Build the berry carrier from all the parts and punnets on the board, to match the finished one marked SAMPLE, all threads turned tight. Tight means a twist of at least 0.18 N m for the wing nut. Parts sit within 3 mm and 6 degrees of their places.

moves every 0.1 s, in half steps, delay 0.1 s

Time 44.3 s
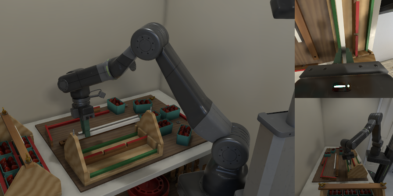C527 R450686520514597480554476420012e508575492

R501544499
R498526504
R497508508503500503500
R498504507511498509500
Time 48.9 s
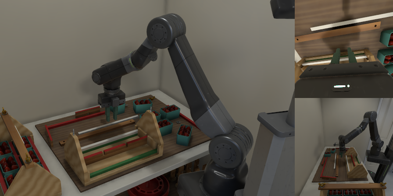C527 R472687559500600500585500553024e521570506

R520494531500464500500
R520494531500466500500
R521494529500466500500
R523494531501464501500
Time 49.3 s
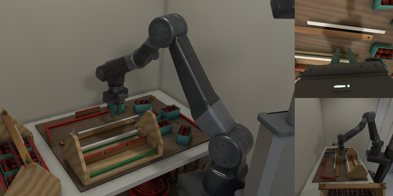C527 R476686566500600499567500574024e523570510

R523496531501464501500
R523496531500464500500
R520496531500464500500
R520496531500464500500
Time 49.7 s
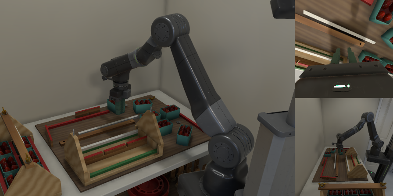C527 R480685573500600499544501590024e525571514

R521496529501464499500
R523496531503466500500
R521496529501466501500
R521498529500464500500
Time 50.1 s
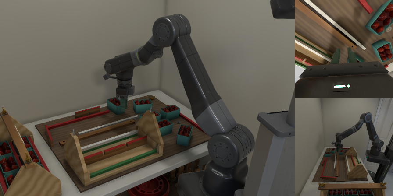C527 R485685580500600500518500598024e527572517

R520498531500464500500
R520498531500464500500
R523500531500464500500
R521500529500464500500
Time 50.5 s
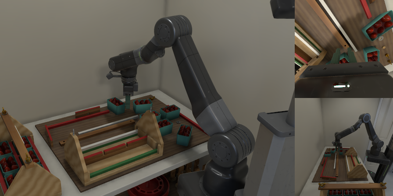C527 R489685587500600500490500599024e528574521

R521502529501466501500
R521502529501466501500
R521506529500464500500
R519510526501466499500
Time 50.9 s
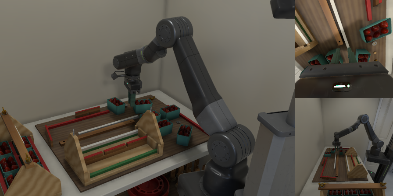C527 R493686594499600500463500593024e530576526

R513512518501474499500
R508510509500482500500
R504506504501490501500
hold
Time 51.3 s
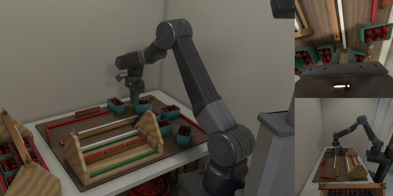C527 R496688598500600500445500583024e530578529

hold
hold
hold
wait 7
R501520499
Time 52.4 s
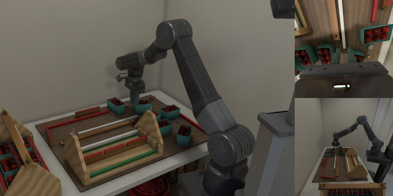C527 R496689599500600500444500583024e530578529

R500542497
R499556499
R500558500500500500500
R501552499
